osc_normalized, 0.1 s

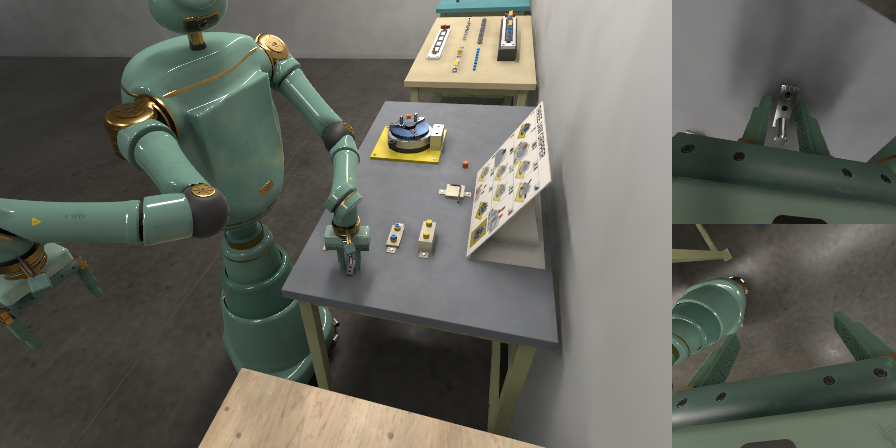R 162 -580 274, 0 0 -100, 0 -100 0, 110. L 429 -55 16, 0 -1 -100, -94 -35 0, 30. Base. Camera 844 -730 805, -43 65 -63, 87 48 -10

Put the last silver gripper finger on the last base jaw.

[0.000, 0.000, 0.000, 0.000, 0.000, 0.000, -1.00, 0.000, 0.000, 0.000, 0.000, 0.000, 0.000, 1.00, 0.000, 0.000, 0.000]
